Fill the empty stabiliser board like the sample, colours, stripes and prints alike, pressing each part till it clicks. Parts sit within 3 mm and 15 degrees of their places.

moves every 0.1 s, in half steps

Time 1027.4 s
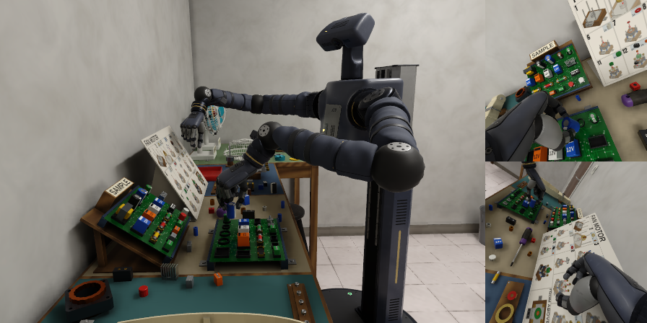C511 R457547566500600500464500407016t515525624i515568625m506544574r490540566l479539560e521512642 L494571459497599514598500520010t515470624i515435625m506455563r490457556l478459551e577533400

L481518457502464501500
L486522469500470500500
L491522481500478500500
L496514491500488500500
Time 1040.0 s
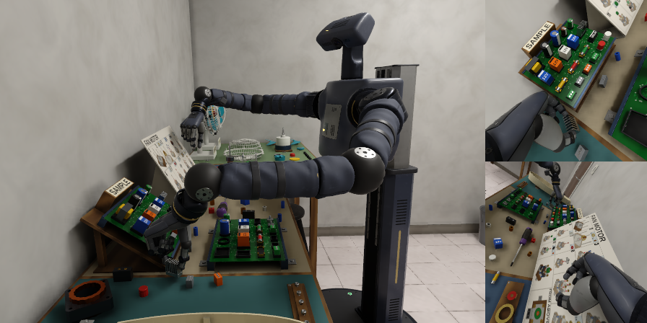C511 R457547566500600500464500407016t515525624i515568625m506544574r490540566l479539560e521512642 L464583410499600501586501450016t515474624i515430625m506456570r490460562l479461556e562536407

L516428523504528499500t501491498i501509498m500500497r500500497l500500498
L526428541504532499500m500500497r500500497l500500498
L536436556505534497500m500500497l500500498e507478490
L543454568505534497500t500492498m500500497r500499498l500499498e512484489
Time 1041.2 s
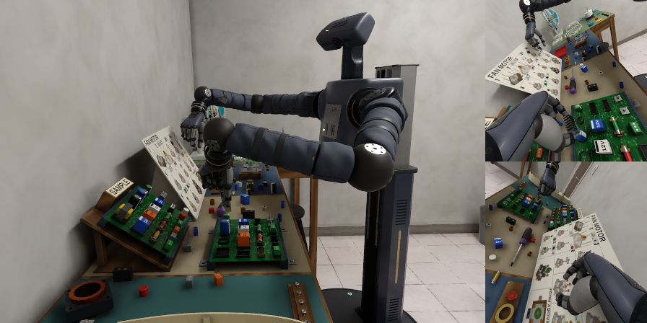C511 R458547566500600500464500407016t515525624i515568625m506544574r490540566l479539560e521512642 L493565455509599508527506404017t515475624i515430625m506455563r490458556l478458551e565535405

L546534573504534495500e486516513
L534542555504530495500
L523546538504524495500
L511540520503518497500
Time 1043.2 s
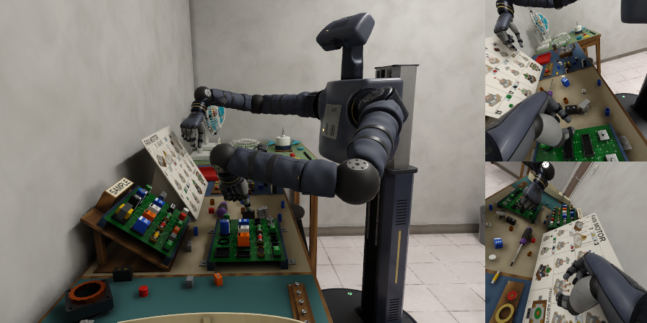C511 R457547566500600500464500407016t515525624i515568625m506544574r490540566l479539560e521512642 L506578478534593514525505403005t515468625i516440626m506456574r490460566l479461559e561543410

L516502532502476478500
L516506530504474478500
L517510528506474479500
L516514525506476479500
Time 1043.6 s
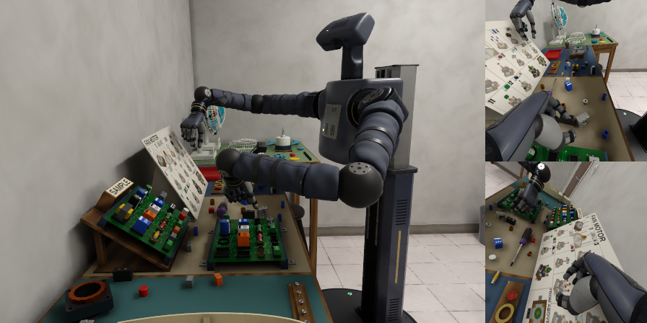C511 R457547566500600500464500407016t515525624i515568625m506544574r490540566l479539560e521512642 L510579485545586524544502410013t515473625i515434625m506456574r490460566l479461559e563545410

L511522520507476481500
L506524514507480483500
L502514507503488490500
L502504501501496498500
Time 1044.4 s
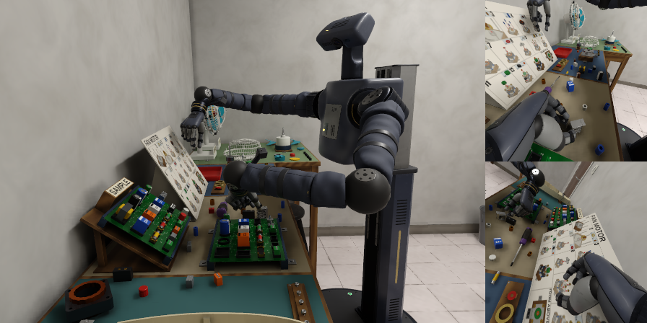C511 R457547566500600500464500407016t515525624i515568625m506544574r490540566l479539560e521512642 L513584490551579535556500417013t515473625i515434625m506456574r490460566l479461559e567548410

L525524515t500494500i500505500
L510510507t500495500i500505500
L503504503t500495500i500505500
Lt500500499
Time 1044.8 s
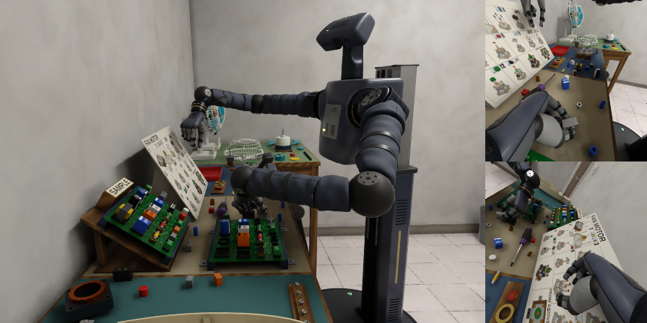C511 R458547566500600500464500407016t515525624i515568625m506544574r490540566l479539560e521512642 L516587492551579535556500417005t515467625i515439626m506456574r490460566l479461559e569550410

Lt500495498i501505498m500500499r500500499
Lt501490497i502509497m500500497r500500497l501499498
L500498500t501486496i502511496
L500478500499502502500t501488497i501509497m500500497r500500497l501499497e495486495
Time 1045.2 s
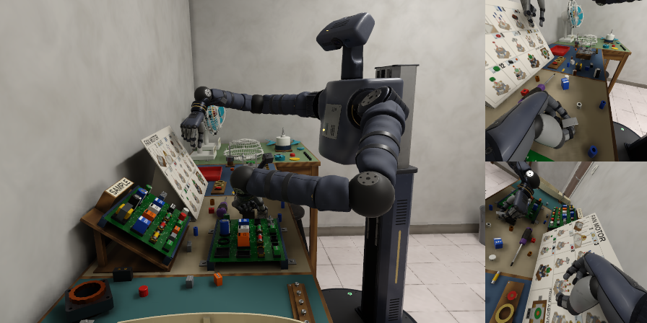C511 R458547566500600500464500407016t515525624i515568625m506544574r490540566l479539560e521512642 L516588492551579535556500417003t515466624i516440625m506456572r490460564l479461558e569550410

L500460500498504506500t501490497m500500497r500500497e492478491
L502464501492512512500m500500497l500500498
L503474503488520520500t501491497m500500497r500500497l500500498
L503478505487524525500i501509497m500500497l500500498
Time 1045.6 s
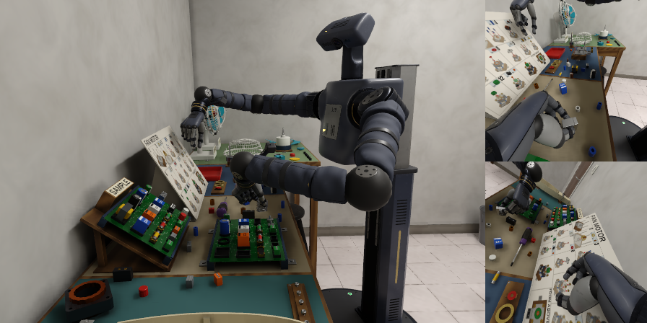C511 R458547566500600500464500407016t515525624i515568625m506544574r490540566l479539560e521512642 L516581492546585526549500413003t515466624i516440625m506456569r490460561l479460555e566545409

L505480505487524525500m500500497r500499497l500499498
L505480504488524526500t501492498i501508498m500500497r500499497l500499498
L506480502490524526500m500500497l500499498
L508480502492524527500m500500497r500499498l500499498
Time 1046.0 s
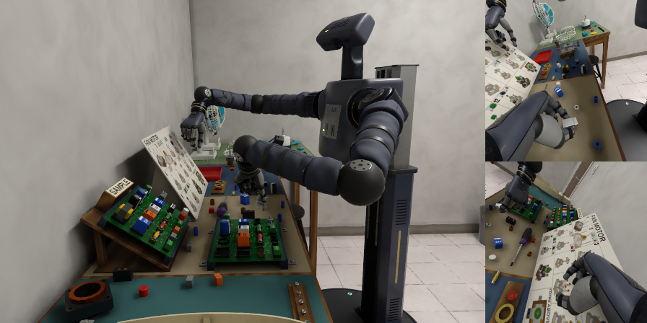C511 R457547566500600500464500407016t515525624i515568625m506544574r490540566l479539560e521512642 L517576492531595510531500405004t515467624i516440626m506456565r490459557l478459552e563543409

L510482503494524527500m500499498
L512484501494524527500
L515486500494524527500r500499499
L519492499496524528500
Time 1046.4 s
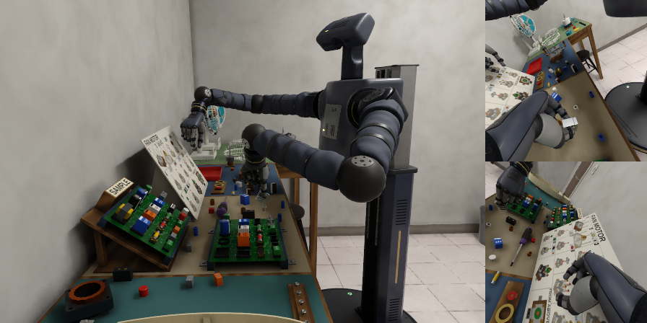C511 R457547566500600500464500407016t515525624i515568625m506544574r490540566l479539560e521512642 L518573492513599502516500401004t515467624i516440626m507455563r490458556l478458551e563541408

L521500500498524529500
L519508499500524529500
L515512500500524529500
L511516499502524528500
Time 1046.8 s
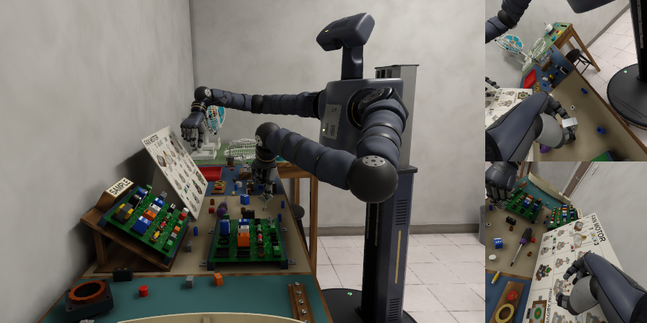C511 R458547566500600500464500407016t515525624i515568625m506544574r490540566l479539560e521512642 L521574492491600500497500400004t515467624i516440626m507455563r490457556l478458551e569540405

L509518498505524526500
L509518498504524528500
L507518498504524528500
L507520498507522527500
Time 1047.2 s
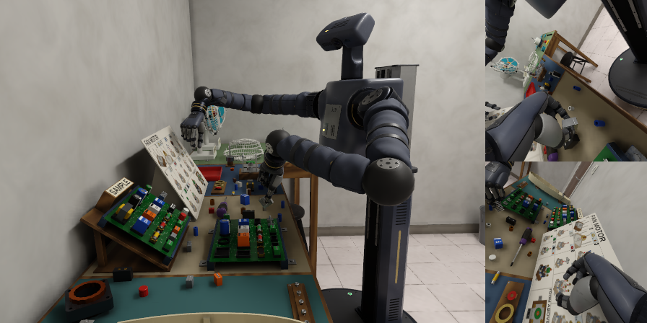C511 R458547566500600500464500407016t515525624i515568625m506544574r490540566l479539560e521512642 L522578492468594508476500403004t515467624i516440626m507455563r490457556l478458551e576541403

L505520497509522527500
L505518497511524528500
L505518497511524526500
L503520497512524524500
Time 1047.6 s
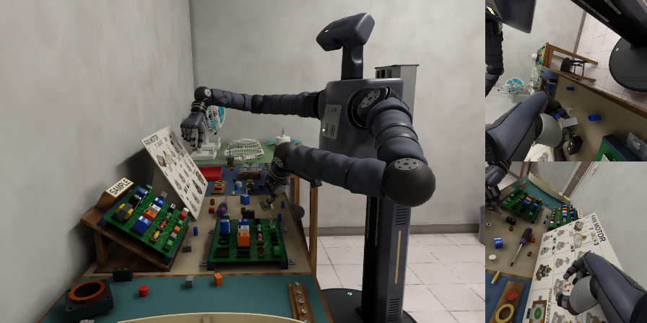C511 R458547566500600500464500407016t515525624i515568625m506544574r490540566l479539560e521512642 L523582492451585522459500409004t515467624i516440626m507455563r490457556l478458551e584541400

L503522497514524525500
L502522494514524525500
L502520494516524525500
L501520496516524525500
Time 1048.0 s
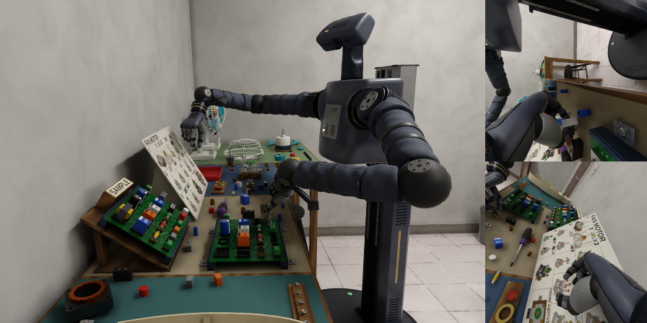C511 R458547566500600500464500407016t515525624i515568625m506544574r490540566l479539560e521512642 L523586492442571540443500418004t515467624i516440626m507455563r490457556l478458551e591542399

L501520496517524521500
L501516498511514513500e508508502
L500514500503504505500e500500500
hold
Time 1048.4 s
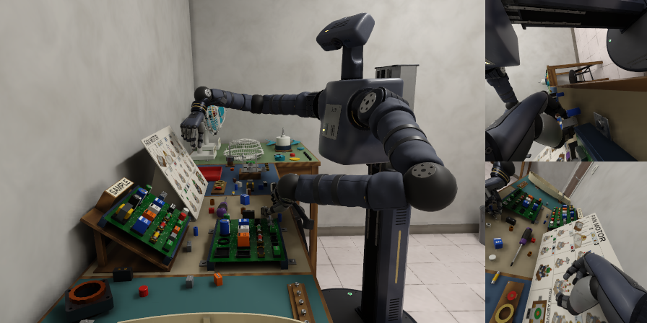C511 R457547566500600500464500407016t515525624i515568625m506544574r490540566l479539560e521512642 L523590492440561552435500424004t515467624i516440626m507455563r490457556l478458551e593543400

hold
hold
Lt501494499i501506498
Lt500498499i500502499
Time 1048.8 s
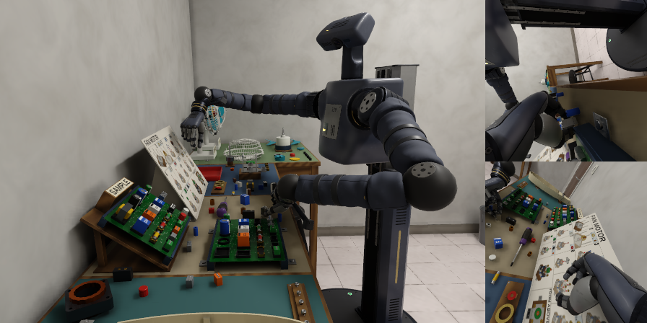C511 R458547566500600500464500407016t515525624i515568625m506544574r490540566l479539560e521512642 L523590492440561552435500424004t515467624i516440626m507455563r490457556l478458551e593543400

Lt500501500i500499500
Lt500502500i500498500
Lt500503500i499497500
Lt500504500i499496500
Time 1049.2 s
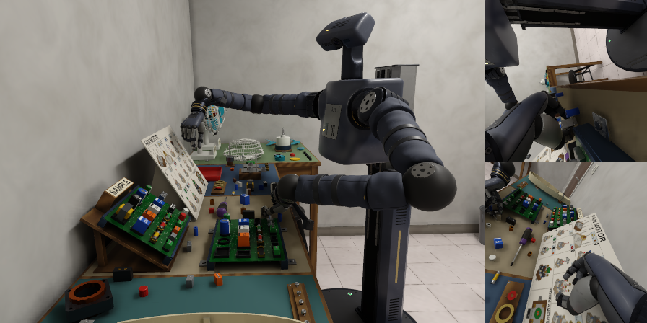C511 R458547566500600500464500407016t515525624i515568625m506544574r490540566l479539560e521512642 L523590492440561551435500424007t515469624i516439625m507455563r490457556l478458551e593543400

Li499495500m500502503r500500503l500502504
Li500497500m500501503r500501504l500501503
Lm500501507r500502507l501502506
Lm500500505r500501504l501500503
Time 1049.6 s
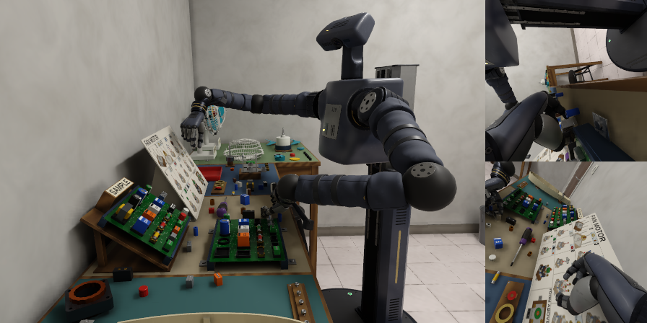C511 R458547566500600500464500407016t515525624i515568625m506544574r490540566l479539560e521512642 L523590492440561551435500424012t515472624i515434626m507456567r490459560l478460555e593543400

R503500497 Lr500499504l500500503
R516500482500492500500 Lm500500502r500500502l500500502
R532500461500484500500t500495500i500505500 L500494500m500500502r500500502
R551500440500476500500t500493500i500507500 L502472501493492494500m500500502
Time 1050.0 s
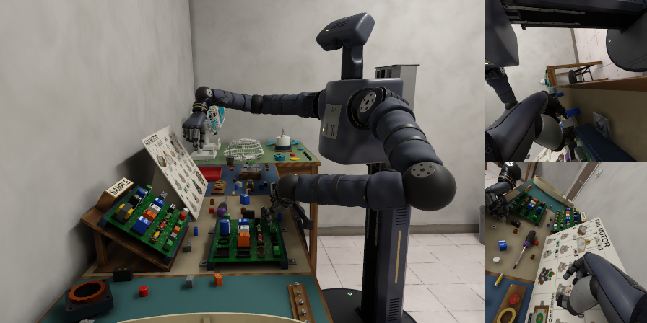C511 R461547561500600500470500405018t515524624i515569625m506544574r490540566l479539560e520512641 L523590492440561551435500424012t515472624i515433626m507457571r490459564l478460558e593543400

R563500426500472500500 L502450501487484486500t501504500i500496500m500500502r500501501l501500501
R567498419500468500500 L503438497485478479500t501509500i500492500m500500502r500501501
R567500417500468500500e473496465 L507434491486474477500t500508500m499500502
R570500416500468500500e472494461 L510434486486474477500r500500501
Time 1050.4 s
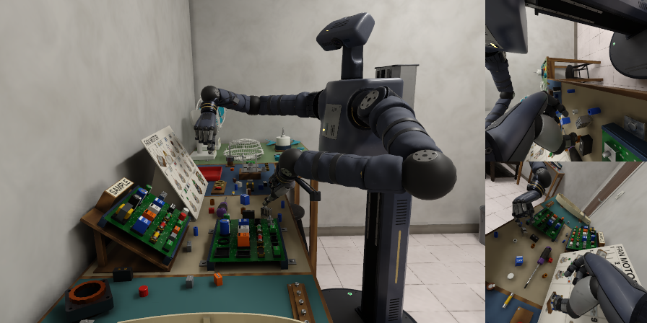C511 R476547544500600500493500400027t515518624i515575625m506544574r490540566l479539560e515512634 L524577490443574535447499415023t515479624i515427626m506457573r490460565l479461559e591536398

R570498416498468499500e469498456 L514438479486476475500m500500501
R569500418498468499500 L519446470489474474500
R569502418500468500500 L522454460491474474500
R570502416501466498500 L526464453491476473500
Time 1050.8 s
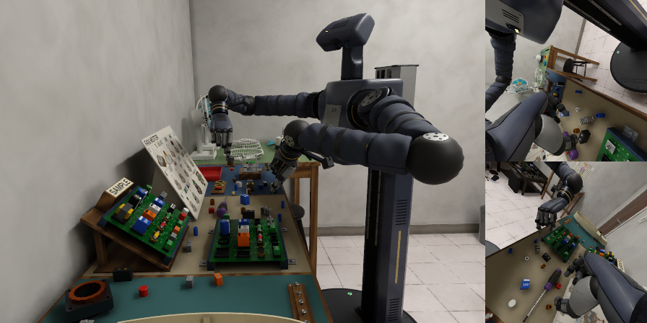C511 R489547528499600500515500401027t515518624i515575625m506544574r490540566l479539560e509512623 L528567484452585519463499407025t515481624i515425626m506457574r490460566l479460559e592527395

R570506416501466498500e469502427 L529476450491476473500
R567516417500468500500e473504426 L529486448493474473500
R566528421498468499500e478510425 L530494446495474474500
R560544428498468499500e483524422 L530498444496476472500
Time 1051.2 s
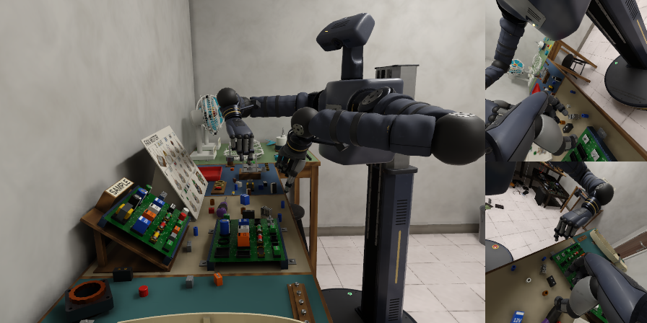C511 R507551507500600500543500410027t515518624i515575625m506544574r490540566l479539560e503513605 L536562471470595505484500401025t515481624i515425626m506457574r490460566l479460559e602518393

R554556434500468500500 L529498444496476472500
R547576445500468500500 L529500444498474472500
R537588457498468499500 L529500444499476473500
R524588474498470499500 L526500453500480477500
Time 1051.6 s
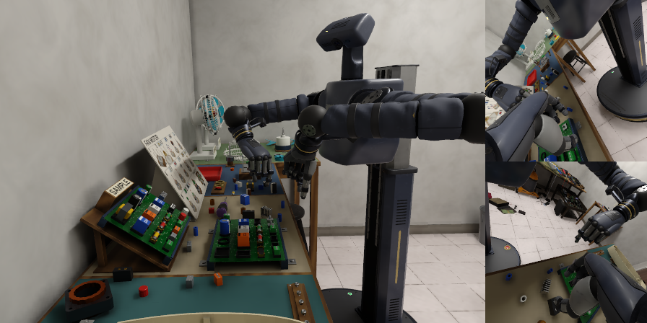C511 R518567495501600500564500423027t515518624i515575625m506544574r490540566l479539560e501524590 L543562458491600500503500400025t515481624i515425626m506457574r490460566l479460559e612509394

R512580487499474502500e507542467 L519500464501484482500
R506562493499482502500e507532481 L510500480501492490500
R501542496498488499500e505522489
R500524500 L502500501498500499500
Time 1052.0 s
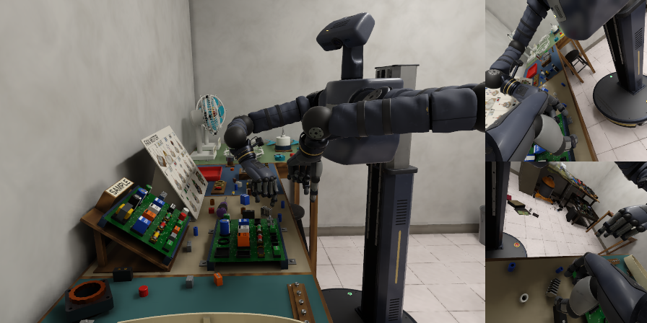C511 R519581492500600500575500434027t515518624i515575625m506544574r490540566l479539560e503531585 L546562453499600500510500401025t515481624i515425626m506457574r490460566l479460559e616505395

R499506502500498500500
L499498502500500500500
R500498500
R500502500 L500500500
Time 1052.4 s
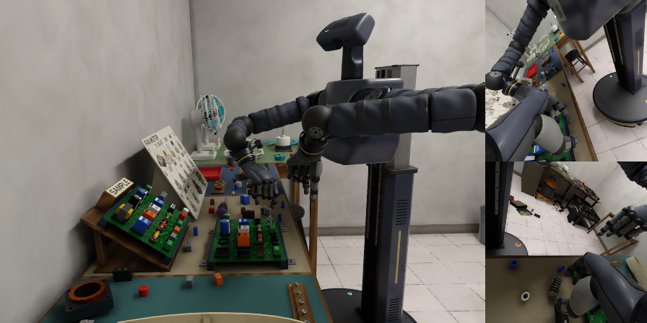C511 R519582493500600500576500434027t515518624i515575625m506544574r490540566l479539560e503532584 L546562453500600500510500401025t515481624i515425626m506457574r490460566l479460559e616506395

R505514504500498500500
R509526507500496500500t500504500i500496500
R507524506
R501514502t500504500i500496500
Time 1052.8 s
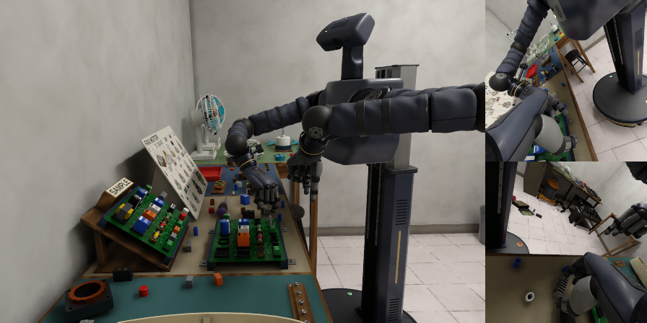C511 R520587494500600500577500436022t515521624i515572625m506544574r490540566l479539560e504534585 L546562453500600500510500401025t515481624i515425626m506457574r490460566l479460559e616505395

Rt500504500i500496500
Ri500496500
Rt500503500i500495500
Rt500501500i500498500
R500498500500502500500t500506499i500494498m500500498r500501498l500501498
R499484498501512498500t501511498i501490497m500500497r500500497l501500497
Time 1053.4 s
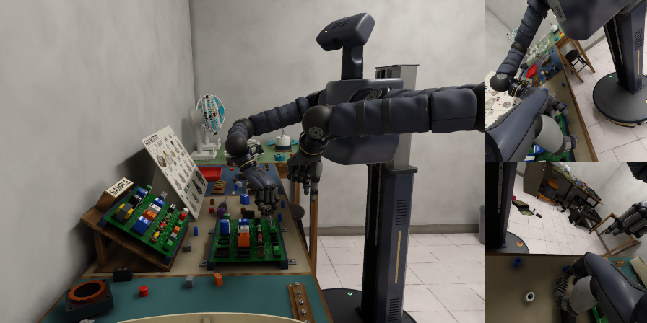C511 R520587493500600500576500435019t515523624i515569625m506544574r490540566l478539559e504535585 L546562453500600500510500401025t515481624i515425626m506457574r490460566l479460559e616505395

R495468495501522496500t501510498i501491498m500500497r500500497l501501497
R487460486502530494500t501510498m500500497r500500497l501501497
R479460477502534492500m500500497r500500497
R471470469502536492500t500508498m500500497r500500497l500500498
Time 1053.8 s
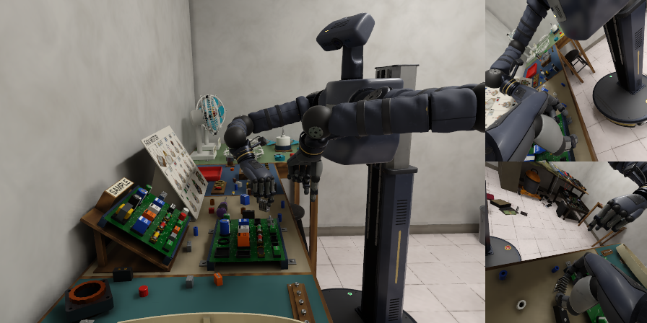C511 R518579490505600501561498421017t515524624i515569625m507544570r490540561l479540555e503531586 L546562453500600500510500401025t515481624i515425626m506457574r490460566l479460559e616505395

R469480464500536494500m500500497r500500497l500500498e496482484
R467488462500536494500m500500497l500500498
R467494462500536494500t501508499m500500497r500501497l500501498
R467498462500536494500m500500497l500501498
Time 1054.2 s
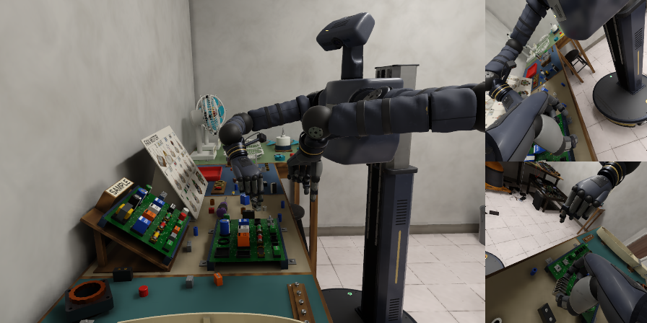C511 R512576483510600500539496408017t515524624i515568625m507544566r490540559l479540553e502528582 L546562453500600500510500401025t515481624i515425626m506457574r490460566l479460559e616505395

R465500461498536493500
R465502461497536495500i501492498m500501498r499501499l500501499
R469504464497534495500
R473508470497530495500
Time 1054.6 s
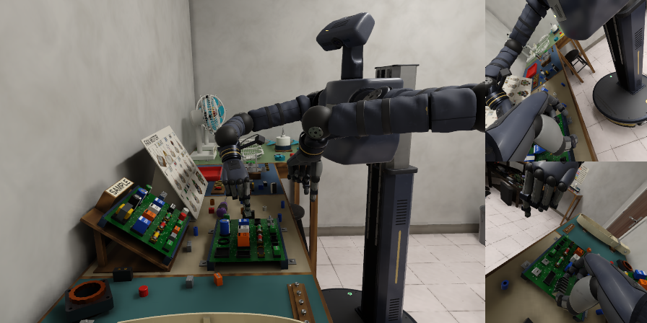C511 R504576473515599495509493401018t515524624i515568625m507545563r490542557l478542551e503528578 L546562453500600500510500401025t515481624i515425626m506457574r490460566l479460559e616505395

R479510477497524497500r500502499e499494487
R491506487498512499500
R497502497
hold
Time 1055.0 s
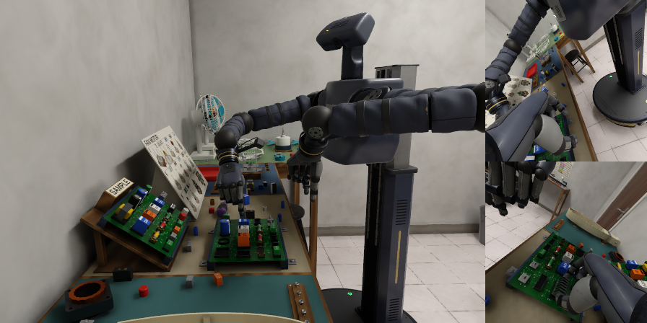C511 R501578469515598492498492400018t515524624i515568625m507545563r490543556l478542551e503527576 L546562453500600500510500401025t515481624i515425626m506457574r490460566l479460559e616505395

hold
hold
hold
R500502500500502500500
R501506498499504498500
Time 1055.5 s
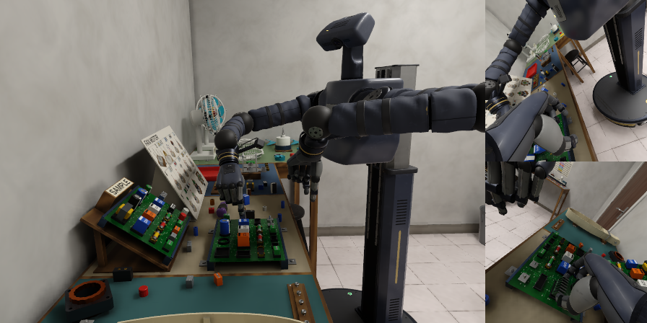C511 R501578469516598492497492400018t515524624i515568625m507545563r490543556l478542551e503528576 L546562453500600500510500401025t515481624i515425626m506457574r490460566l479460559e616505395

R498508501
R496508505499500502500
R499506504504500507500
R504504499507500512500
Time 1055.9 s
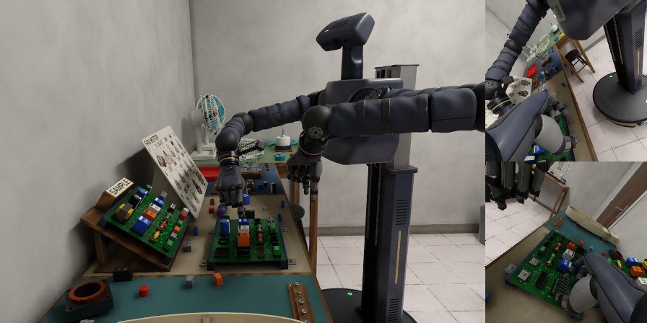C511 R501580470514599492497493400018t515524624i515569625m507545563r490543556l478542551e503528576 L546562453500600500510500401025t515481624i515425626m506457574r490460566l479460559e616505395

R510500495511500520500
R512500493512500522500
R507500496508500515500
hold
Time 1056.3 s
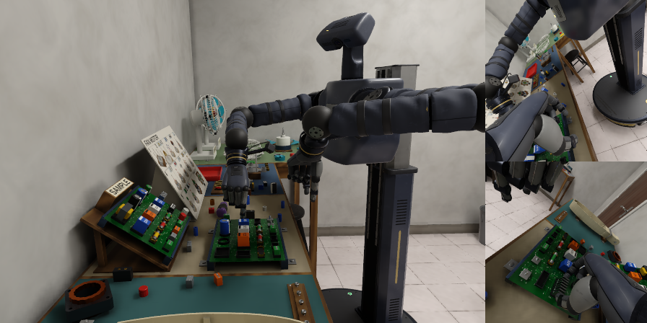C511 R502580469500600500497500400018t515524624i515568625m507545563r490543556l478542551e502522573 L546562453500600500510500401025t515481624i515425626m506457574r490460566l479460559e616505395

R500500500
hold
Rt500506499i501494499
Rt500502500i500498500
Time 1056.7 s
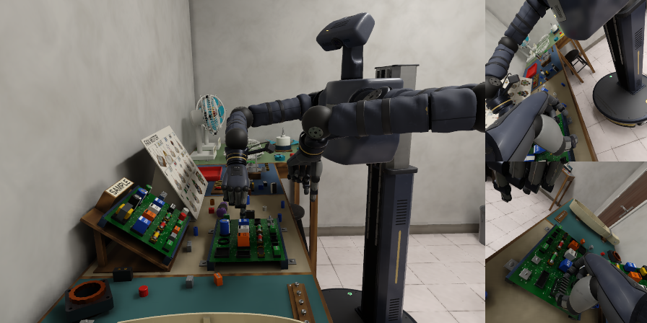C511 R502580469500600500497500400018t515524624i515569625m507545563r490543556l478542551e502522572 L546562453500600500510500401025t515481624i515425626m506457574r490460566l479460559e616505395

Rt500499500i500501500
Rt500498500i500502500
Rt500497500i500503500
hold
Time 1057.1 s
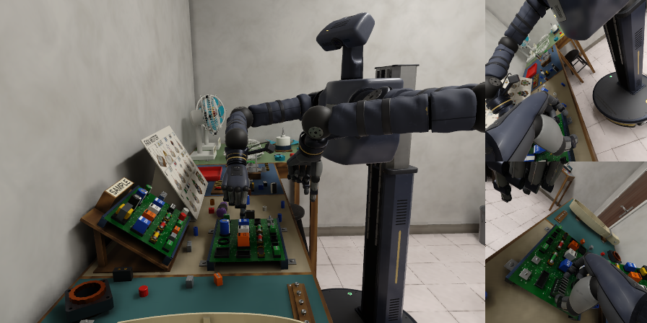C511 R502580469500600500497500400022t515521624i515571625m507545563r490543556l478542551e502522572 L546562453500600500510500401025t515481624i515425626m506457574r490460566l479460559e616505395

Ri500502500m500499502r500499502l500499501
Rm500499506r500497503l501498503
R500498500i500501500m500498507r500498507l501498506
R500486500i500501500m500499507
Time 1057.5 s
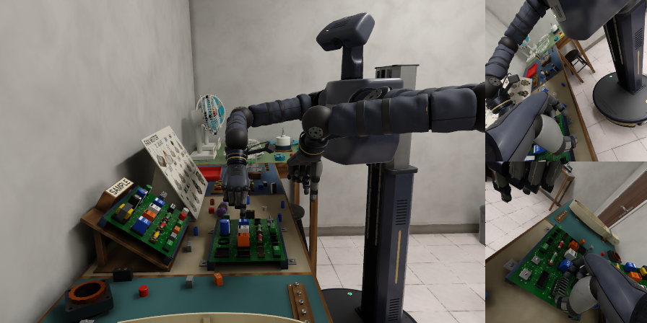C511 R502580469500600500497500400023t515520625i515573625m507543568r490541560l479540554e502522572 L546562453500600500510500401025t515481624i515425626m506457574r490460566l479460559e616505395

R500476500m500500505r500500503
R499478502i500501500m500501504r500500502l500500502
R499484502r500500502l500500502
R500492500r500500502
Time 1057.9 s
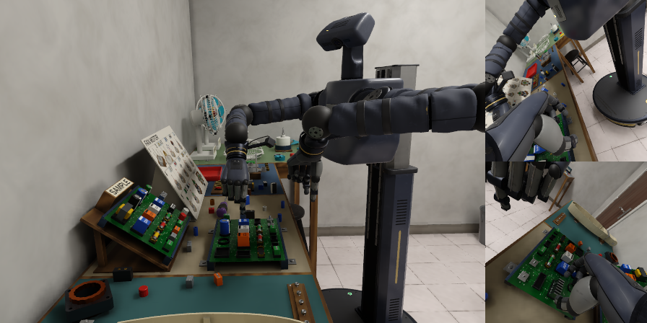C511 R502576469500600500497500400024t515520625i515574625m507544574r490541564l478539558e502520573 L546562453500600500510500401025t515481624i515425626m506457574r490460566l479460559e616505395

Rr500500502
Rt500505500i500496500
Rt500513500i500488500r500499501
hold
